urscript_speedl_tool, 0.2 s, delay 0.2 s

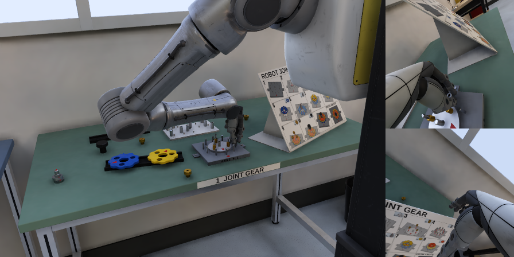R 501 161 1271, 0 100 0, -35 0 94, 104, tips 9 -10 133, 25 112 135, 7 113 135, -11 113 131. L 129 469 1048, 3 100 4, -53 5 -85, 4, tips 17 -40 134, 26 -59 135, 6 -62 135, -11 -47 60. Base. Camera 514, -2 37 93, 100 5 0

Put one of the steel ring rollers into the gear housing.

speedl(in_tool([0.000, 0.000, 0.000, 0.00, 0.00, 0.00]), a=5) # right
rq_move(0) # right
set_thumb([0.000, 0.000, 0.000]) # right
set_index([0.000, 0.000, 0.000]) # right
set_middle([0.000, 0.000, 0.000]) # right
set_ring([0.000, 0.000, 0.000]) # right
speedl(in_tool([0.000, 0.001, 0.014, 0.00, 0.00, 0.00]), a=5) # left
rq_move(241) # left
set_thumb([0.000, 0.010, 0.002]) # left
set_index([0.000, -0.006, 0.003]) # left
set_middle([0.000, -0.008, 0.003]) # left
set_ring([0.000, 0.000, 0.000]) # left
set_base([0.000, 0.000, 0.00])
